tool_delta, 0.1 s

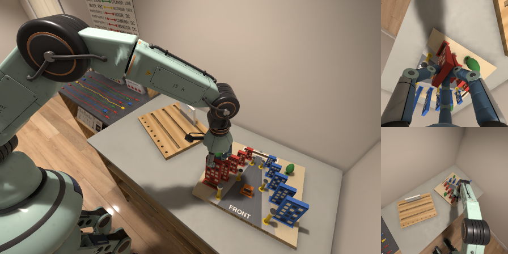R 74 502 376, 0 100 2, 51 -2 86, 8, tips 0 -18 146, 6 7 142, -6 7 142. Base. Camera 683, -2 67 74, 100 3 0

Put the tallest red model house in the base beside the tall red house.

R500500502500500500492t500513494i494494496m507493495 B500500500
